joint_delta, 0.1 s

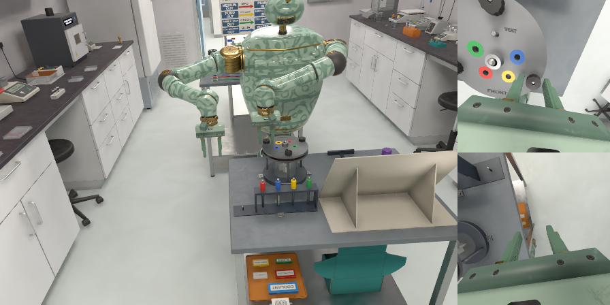R joints 80 69 -79 112 102 -93 71, 480 -349 146, 20 0 -98, 0 -100 0, 50. L joints 106 -12 -107 75 128 -88 107, 428 -127 159, 1 0 -100, -6 -100 0, 38. Torso joints 310. Base. Camera 1685 -284 821, -87 0 -49, 4 100 -7

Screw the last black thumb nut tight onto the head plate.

R500500500500500500499500 L535489458500533550739500 B500500500
